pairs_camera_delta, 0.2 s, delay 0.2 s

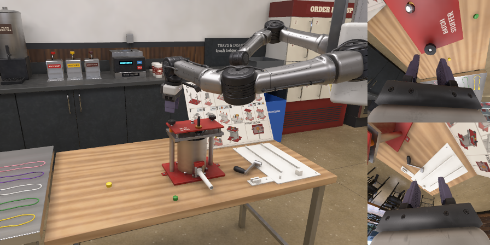R 264 -132 1366, 0 99 16, 27 -16 95, 41. L -49 -63 1164, -7 90 43, -29 39 -87, 40. Base. Camera 631, 1 -95 -33

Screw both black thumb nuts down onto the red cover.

R: position x=-76 y=+32 z=-76 rotation rx=+5.5 ry=+17.2 rz=+4.0 | L: position x=+0 y=-17 z=-5 rotation rx=+0.3 ry=-31.5 rz=-15.5 | base forward=+0 left=+0 turn_left=+0.0
